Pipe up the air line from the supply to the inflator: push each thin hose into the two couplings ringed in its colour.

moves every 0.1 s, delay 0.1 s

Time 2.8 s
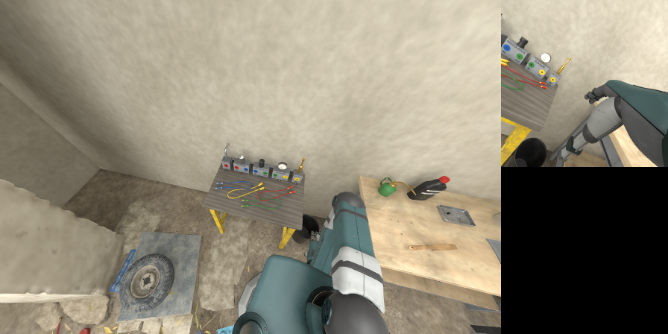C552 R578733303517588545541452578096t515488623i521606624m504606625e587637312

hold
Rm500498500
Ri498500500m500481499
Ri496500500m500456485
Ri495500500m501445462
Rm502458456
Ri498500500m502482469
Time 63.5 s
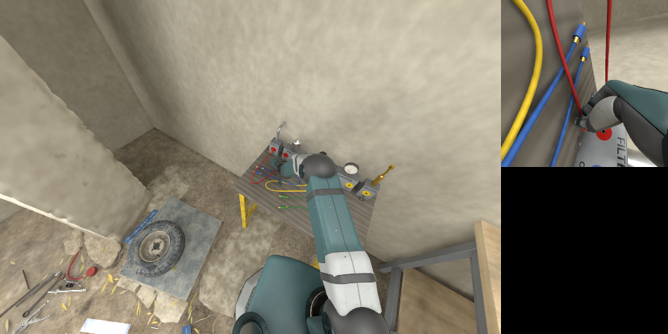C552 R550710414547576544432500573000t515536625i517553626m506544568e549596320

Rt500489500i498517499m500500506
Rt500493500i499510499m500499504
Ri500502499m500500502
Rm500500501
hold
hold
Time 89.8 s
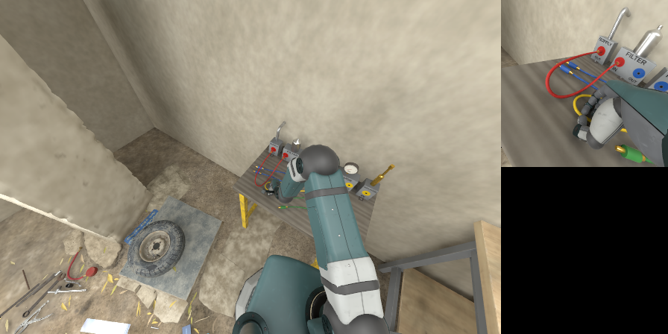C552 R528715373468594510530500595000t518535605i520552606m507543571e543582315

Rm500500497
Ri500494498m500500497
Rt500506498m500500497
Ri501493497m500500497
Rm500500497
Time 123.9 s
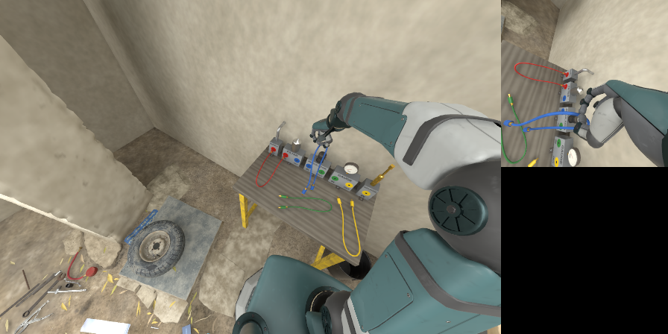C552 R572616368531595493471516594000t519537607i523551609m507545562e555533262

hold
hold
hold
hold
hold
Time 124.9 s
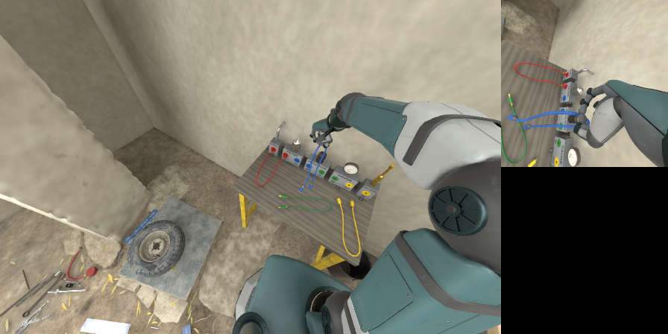C552 R572616368531595493471516594000t519537607i523551609m507545562e555533262

hold
hold
hold
hold
hold
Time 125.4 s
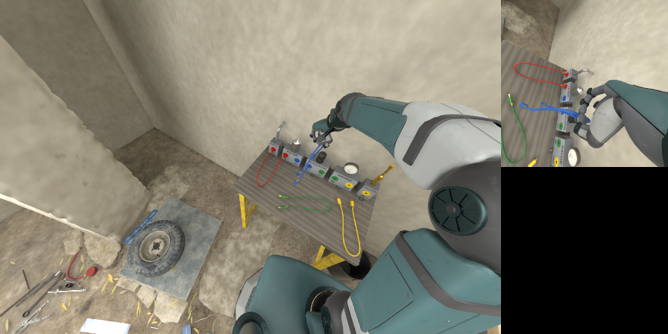C552 R572616368531595493471516594000t519537607i523551609m507545562e555533262

hold
hold
hold
hold
hold
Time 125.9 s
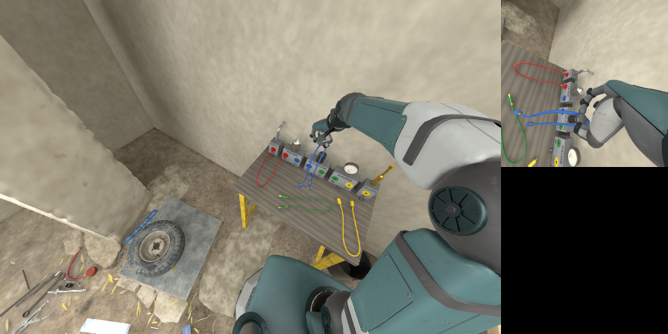C552 R572616368531595493471516594000t519537607i523551609m507545562e555533262

hold
hold
hold
hold
hold
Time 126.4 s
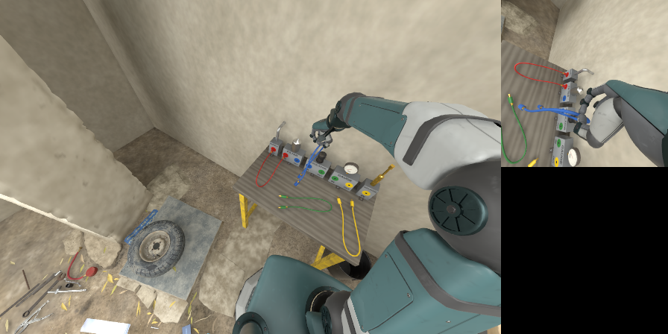C552 R572616368531595493471516594000t519537607i523551609m507545562e555533262

hold
hold
hold
hold
hold
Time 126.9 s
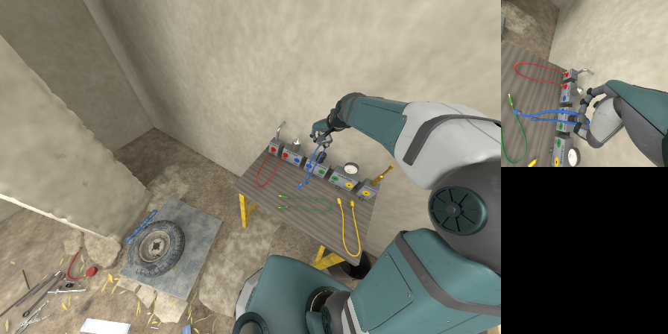C552 R572616368531595493471516594000t519537607i523551609m507545562e555533262

hold
hold
hold
hold
hold
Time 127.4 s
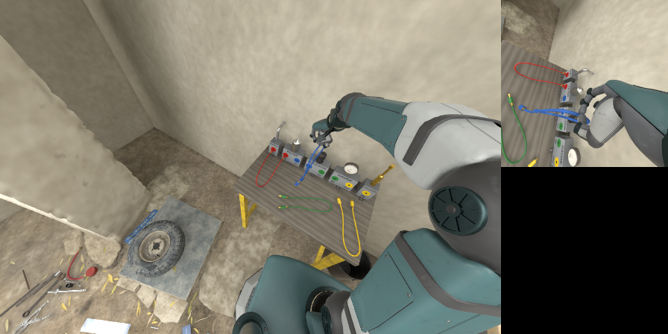C552 R572616368531595493471516594000t519537607i523551609m507545562e555533262

hold
hold
hold
hold
hold
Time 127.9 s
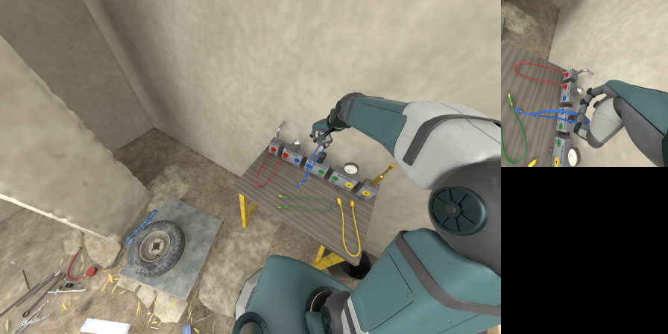C552 R572616368531595493471516594000t519537607i523551609m507545562e555533262

hold
hold
hold
hold
hold
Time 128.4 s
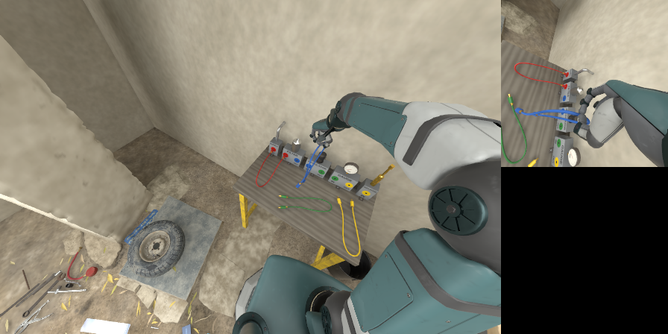C552 R572616368531595493471516594000t519537607i523551609m507545562e555533262

hold
hold
hold
hold
hold
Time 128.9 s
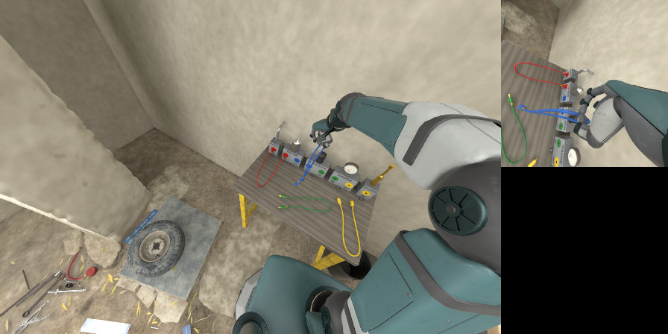C552 R572616368531595493471516594000t519537607i523551609m507545562e555533262

hold
hold
R496505512499501501500
R492512525499502503500
R489519538499503504500
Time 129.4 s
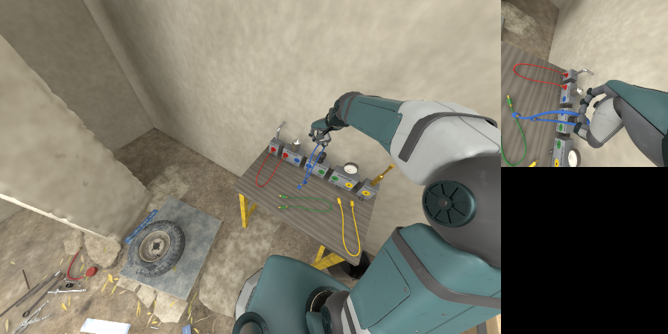C552 R570619373529595492472516595000t519537607i523551609m507545562e556535268

R487522545499504504500
R485523547499504505500
R485525547499505505500
R488528544500505504500
R493531536500506504500
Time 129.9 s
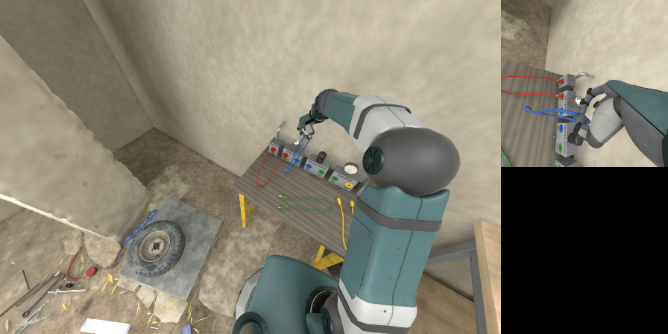C552 R564631396520597487479517596000t519537607i523551609m507545562e556549291

R504533512500506503500
R516532486500506502500
R523528471501506501500
R525526467501505500500
R525525467500505500500t499506497i497495496
